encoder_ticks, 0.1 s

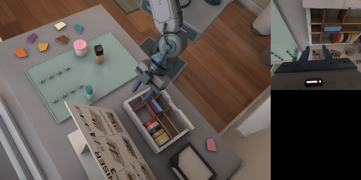R joints 16 50 55 109 -88 48 102, 602 189 106, 44 -4 -90, 20 98 5, 44. Torso joints 530. Camera 904 291 721, -44 -18 -88, -60 78 14
2228,2620,2675,3287,1045,2599,3206,44,530

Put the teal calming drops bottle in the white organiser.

2308,2619,2686,3268,1084,2560,3062,40,531
